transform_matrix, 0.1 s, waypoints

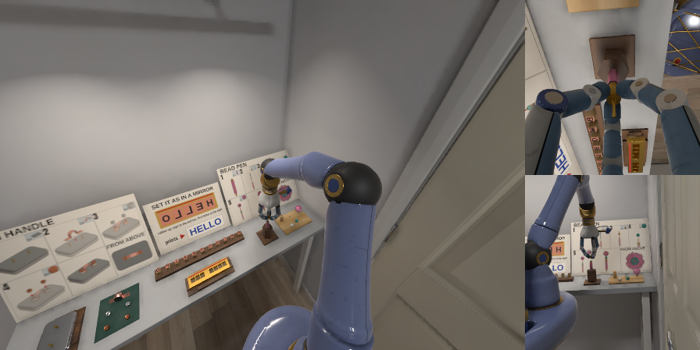R 535 15 138, 1 0 -100, -97 25 -1, 9, tips 0 -11 146, 12 6 146, -11 6 146. Base. Camera 26 136 729, 80 -14 -58, -18 -98 0
matrix: -0.251 -0.968 0.014 0.535 -0.968 0.251 -0.003 0.015 -0.001 -0.014 -1.000 0.138; gripper: 0.009; thumb: 0.000 -0.011 0.146; index: 0.012 0.006 0.146; middle: -0.011 0.006 0.146
base: 0.000 0.000 0.000

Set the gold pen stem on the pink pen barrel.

matrix: -0.161 -0.987 0.014 0.534 -0.987 0.161 0.001 0.019 -0.003 -0.013 -1.000 0.137; gripper: 0.000; thumb: 0.000 -0.003 0.141; index: 0.000 0.000 0.139; middle: 0.000 0.000 0.139
